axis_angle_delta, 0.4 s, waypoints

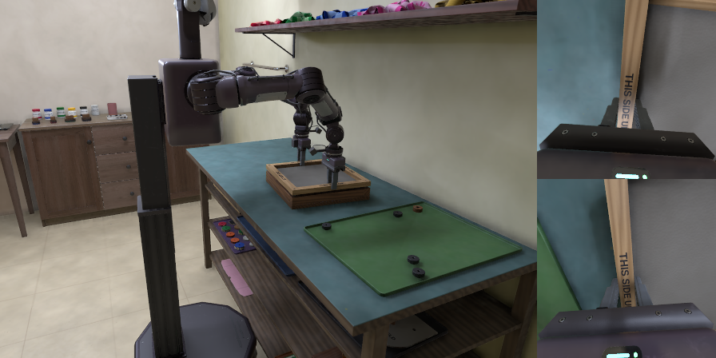R 571 -82 81, 0 0 -100, 1 100 0, 26. L 571 234 83, 0 0 -100, -1 -100 0, 26. Base. Camera -109 -1339 608, 29 89 -34, 95 -31 0

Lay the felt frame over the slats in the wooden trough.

right position: 0.0 0.0 -0.9; rotation: -0.27 0.48 -0.83 0.3; gripper: 0.0
left position: 0.0 0.0 -0.9; rotation: -0.78 -0.29 -0.55 0.5; gripper: 0.0
base: 0.0 0.0 0.0
